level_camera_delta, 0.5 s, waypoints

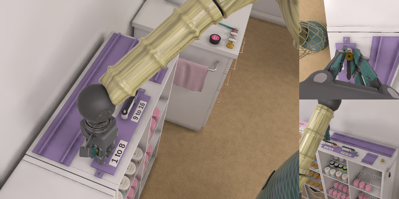R -68 799 412, 1 100 -1, -80 1 60, 21. Camera 862, 7 79 60, 100 -9 0

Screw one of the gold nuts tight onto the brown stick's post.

R500500500500500500512
